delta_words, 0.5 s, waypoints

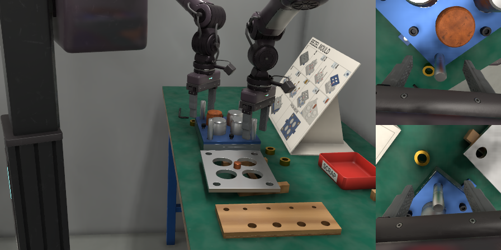R 201 423 1077, -1 100 -1, -63 -1 -78, 80. L 60 422 1231, 0 100 0, -63 0 -78, 80. Base. Camera 488, 1 36 93, 100 -4 0

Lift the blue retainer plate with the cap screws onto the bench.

R left 9 down 21 away 9 tipaway 1 ccw 1 tipleft 1 close 11 L right 7 down 22 near 9 tipnear 1 ccw 1 tipright 1 close 9 B500500500
